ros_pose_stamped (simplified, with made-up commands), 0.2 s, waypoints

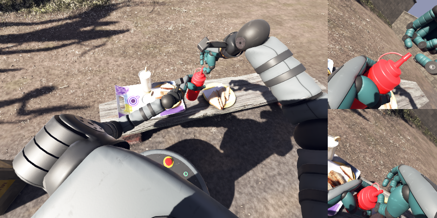R 535 103 469, 6 7 -100, 76 64 9, 9, tips 17 30 107, 18 64 108, 6 43 75, -10 40 66, -22 39 60. L 552 86 376, 64 -75 -19, -76 -65 -1, 29, tips 14 -19 122, 21 -65 124, 3 -62 125, -13 -69 121, -28 -87 110. Camera 111 37 785, 43 27 -86, 53 -85 0
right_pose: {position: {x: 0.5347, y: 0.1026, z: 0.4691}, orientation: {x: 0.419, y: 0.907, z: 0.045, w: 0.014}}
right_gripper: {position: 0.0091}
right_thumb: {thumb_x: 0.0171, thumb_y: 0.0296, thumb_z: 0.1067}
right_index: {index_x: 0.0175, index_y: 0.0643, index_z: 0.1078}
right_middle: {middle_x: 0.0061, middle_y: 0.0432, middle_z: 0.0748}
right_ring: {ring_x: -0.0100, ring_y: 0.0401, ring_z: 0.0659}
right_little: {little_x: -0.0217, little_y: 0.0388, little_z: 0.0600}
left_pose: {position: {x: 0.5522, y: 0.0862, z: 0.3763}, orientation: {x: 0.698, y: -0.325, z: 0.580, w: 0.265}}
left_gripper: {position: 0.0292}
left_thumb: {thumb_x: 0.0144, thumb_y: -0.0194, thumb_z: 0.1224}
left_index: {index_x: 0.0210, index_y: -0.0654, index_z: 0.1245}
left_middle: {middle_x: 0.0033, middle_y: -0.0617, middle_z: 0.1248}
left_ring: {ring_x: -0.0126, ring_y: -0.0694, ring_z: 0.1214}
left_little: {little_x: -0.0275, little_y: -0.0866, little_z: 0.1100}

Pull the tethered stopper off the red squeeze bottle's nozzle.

right_pose: {position: {x: 0.5362, y: 0.1030, z: 0.4524}, orientation: {x: 0.419, y: 0.905, z: 0.075, w: 0.021}}
right_gripper: {position: 0.0096}
right_thumb: {thumb_x: 0.0171, thumb_y: 0.0295, thumb_z: 0.1058}
right_index: {index_x: 0.0172, index_y: 0.0644, index_z: 0.1078}
right_middle: {middle_x: 0.0060, middle_y: 0.0433, middle_z: 0.0749}
right_ring: {ring_x: -0.0101, ring_y: 0.0405, ring_z: 0.0662}
right_little: {little_x: -0.0206, little_y: 0.0389, little_z: 0.0601}
left_pose: {position: {x: 0.5528, y: 0.0867, z: 0.3766}, orientation: {x: 0.702, y: -0.320, z: 0.580, w: 0.262}}
left_gripper: {position: 0.0147}
left_thumb: {thumb_x: 0.0173, thumb_y: -0.0538, thumb_z: 0.1133}
left_index: {index_x: 0.0199, index_y: -0.0433, index_z: 0.1167}
left_middle: {middle_x: 0.0045, middle_y: -0.0502, middle_z: 0.1190}
left_ring: {ring_x: -0.0116, ring_y: -0.0641, ring_z: 0.1195}
left_little: {little_x: -0.0289, little_y: -0.0889, little_z: 0.1089}
